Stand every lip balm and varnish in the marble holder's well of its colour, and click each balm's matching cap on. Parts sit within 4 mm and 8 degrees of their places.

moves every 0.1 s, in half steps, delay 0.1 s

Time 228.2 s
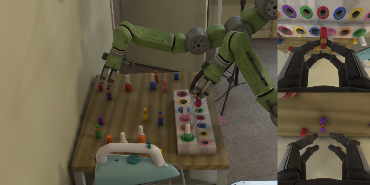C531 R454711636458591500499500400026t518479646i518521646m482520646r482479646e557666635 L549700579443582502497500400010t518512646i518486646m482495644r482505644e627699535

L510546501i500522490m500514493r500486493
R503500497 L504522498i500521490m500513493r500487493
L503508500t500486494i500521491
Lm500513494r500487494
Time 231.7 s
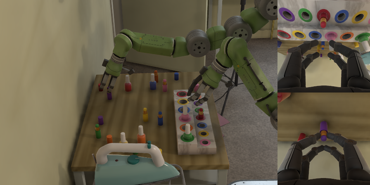C531 R455716635458591501499500400010t518487646i518514646m482506643r482495644e559671634 L543698578444583502496500400025t518520647i518479647m482480646r482519646e620697541

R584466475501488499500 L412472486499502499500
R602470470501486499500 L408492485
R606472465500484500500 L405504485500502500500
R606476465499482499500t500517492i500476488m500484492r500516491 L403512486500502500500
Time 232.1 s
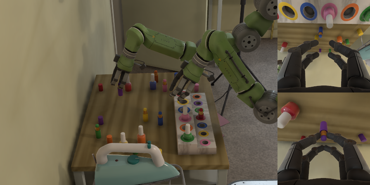C531 R472710630457590497508501400010t518487646i518513646m482506643r482495644e574683633 L524693575446584503495500400025t518520647i518479647m482480646r482520646e605694547

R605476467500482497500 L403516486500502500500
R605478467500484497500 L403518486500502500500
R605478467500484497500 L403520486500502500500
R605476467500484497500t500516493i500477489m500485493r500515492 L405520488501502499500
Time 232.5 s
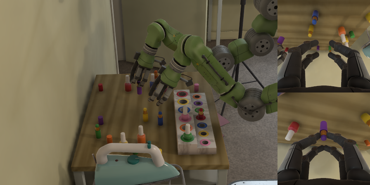C531 R494705623458590492519500402010t518487646i518513646m482506643r482495644e588689632 L503696572447585503493500400025t518520647i518479647m482480646r482520646e590691549

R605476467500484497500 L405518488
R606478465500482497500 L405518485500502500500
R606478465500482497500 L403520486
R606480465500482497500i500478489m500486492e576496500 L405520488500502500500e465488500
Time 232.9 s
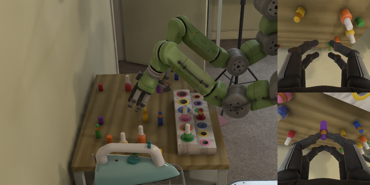C531 R516700616459590487531500405010t518487646i518513646m482506644r482495644e604692631 L482700569449586504492500400025t518520647i518479647m482480646r482520646e576686549

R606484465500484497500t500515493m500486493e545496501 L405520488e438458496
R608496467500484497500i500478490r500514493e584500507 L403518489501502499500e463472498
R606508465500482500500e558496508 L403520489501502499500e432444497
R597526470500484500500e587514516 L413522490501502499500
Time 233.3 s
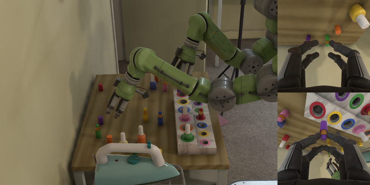C531 R538698609461591483542500409010t518487646i518513646m482506644r482495644e620693632 L462705566450586505490500400025t518520647i518479647m482480646r482520646e562676549

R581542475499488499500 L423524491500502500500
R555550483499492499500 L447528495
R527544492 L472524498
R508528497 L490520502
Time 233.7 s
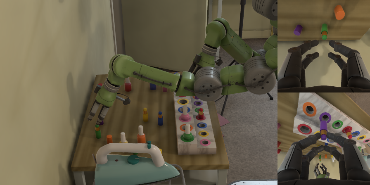C531 R552706605462590480548501412010t518487646i518513646m482506644r482495644e633698636 L448709564451587505489500401025t518520647i518479647m482480646r482520646e554667548

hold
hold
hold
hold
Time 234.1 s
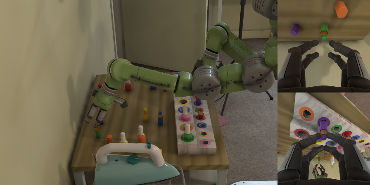C531 R552709604463591480549500413010t518487646i518513646m482506644r482495644e634699636 L447711564451587505489500401025t518520647i518479647m482480646r482520646e554667548

R500500500 L503502500500502500500
R499500499 L501506499
R499504499 L501510499
R500508497 L501510499
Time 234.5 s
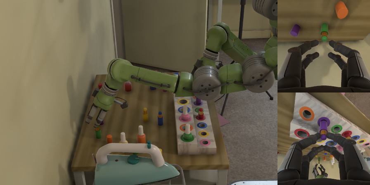C531 R551709604463591480548500413010t518487646i518513646m482506644r482495644e633699636 L447712564451587506488500401025t518520647i518479647m482480646r482520646e554667548

R501510499 L503508500
R503510500 L503506500
R503510500 L503508500
R503510500 L503508500
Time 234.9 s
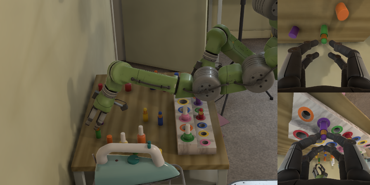C531 R551711604463591480549500413010t518487646i518513646m482506644r482495644e634700636 L447714564451587506489500401025t518520647i518479647m482480646r482520646e554668548

R501510499 L503508500
R501512499 L503508500
R500510500 L503508500
R503510500 L503506500
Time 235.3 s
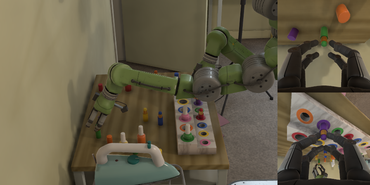C531 R551714604463591480549500413010t518487646i518513646m482506644r482495644e635701636 L447716564451587506488500401025t518520647i518479647m482480646r482520646e554669548

hold
L503500500
hold
hold
